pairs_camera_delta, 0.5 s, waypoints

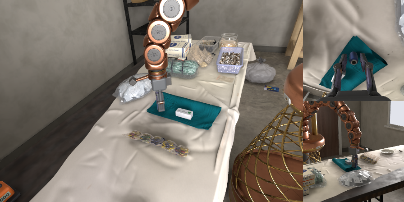R 36 14 719, 11 81 57, -11 -56 82, 37. Camera 457, -10 -81 -57

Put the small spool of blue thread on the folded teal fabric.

position x=-2 y=-72 z=-51 rotation rx=+0.0 ry=-0.1 rz=+0.2 grip=+39
